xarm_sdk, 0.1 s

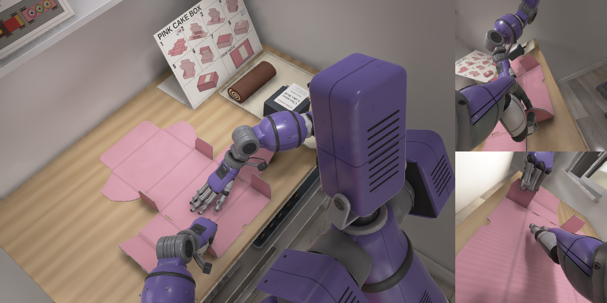R 472 -53 -6, -1 -9 -100, 27 96 -9, 33, tips 56 104 74, 27 144 96, 5 158 96, -18 146 96. L 388 121 48, 2 -6 -100, -22 97 -7, 0, tips 17 -34 107, 20 -49 106, 6 -46 72, -10 -41 61. Base. Camera 0 474 1178, 39 -45 -80, -78 -63 -2
right.set_servo_cartesian([471.9, -53.4, -6.1, -175.1, 0.7, 164.3])
right.set_gripper_position(290)
right.move_thumb(55.6, 103.6, 74.5)
right.move_index(26.8, 144.2, 95.8)
right.move_middle(4.6, 158.3, 95.6)
right.move_ring(-17.6, 145.9, 96.3)
left.set_servo_cartesian([387.7, 121.3, 47.6, -176.3, 0.4, -167.1])
left.set_gripper_position(0)
left.move_thumb(17.0, -33.8, 106.7)
left.move_index(19.7, -48.7, 106.0)
left.move_middle(6.1, -46.3, 72.0)
left.move_ring(-10.4, -40.6, 61.0)
base.move(0.0, 0.0, 0.0)

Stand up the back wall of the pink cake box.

right.set_servo_cartesian([470.8, -54.5, -12.6, -172.1, 0.1, 164.4])
right.set_gripper_position(157)
right.move_thumb(55.6, 103.6, 74.4)
right.move_index(26.8, 143.0, 97.7)
right.move_middle(4.6, 150.9, 105.0)
right.move_ring(-17.6, 145.1, 96.8)
left.set_servo_cartesian([390.2, 121.5, 47.8, -176.1, 0.4, -166.8])
left.move_thumb(19.0, -44.3, 100.1)
left.move_index(21.7, -40.2, 100.5)
left.move_middle(6.1, -45.9, 69.4)
left.move_ring(-10.4, -41.6, 58.1)
base.move(0.1, 0.0, 0.0)
